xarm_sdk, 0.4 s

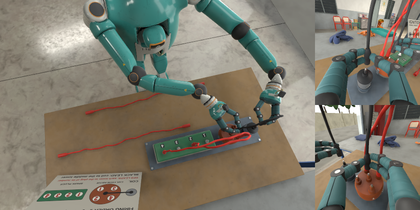R 694 204 183, 87 45 -20, 46 -89 -1, 8, tips 0 -13 144, 12 13 147, -12 11 146. L 705 337 185, 76 -63 -18, -63 -78 5, 8, tips 0 13 144, 12 -13 147, -12 -12 146. Base. Camera 738 -191 951, -32 12 -94, 33 94 1
right.set_servo_cartesian([693.8, 203.8, 182.8, -178.1, -78.5, 25.7])
right.set_gripper_position(54)
right.move_thumb(0.0, -13.1, 144.0)
right.move_index(11.5, 12.7, 146.6)
right.move_middle(-11.5, 11.4, 145.8)
left.set_servo_cartesian([704.7, 336.9, 184.5, 165.2, -79.0, -24.4])
left.set_gripper_position(54)
left.move_thumb(0.0, 12.7, 144.1)
left.move_index(11.5, -13.0, 146.7)
left.move_middle(-11.5, -11.8, 145.7)
base.move(0.0, 0.0, 0.0)

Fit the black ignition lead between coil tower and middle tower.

right.set_servo_cartesian([695.1, 204.9, 180.5, -178.6, -79.1, 26.2])
right.set_gripper_position(0)
right.move_thumb(0.0, 12.7, 130.1)
right.move_index(11.5, -12.3, 133.6)
right.move_middle(-11.5, -9.6, 135.9)
left.set_servo_cartesian([706.3, 335.4, 182.4, 166.7, -79.5, -25.8])
left.set_gripper_position(0)
left.move_thumb(0.0, -23.4, 119.4)
left.move_index(11.5, 19.7, 127.7)
left.move_middle(-11.5, 16.6, 129.3)
base.move(-0.1, -0.1, 0.0)
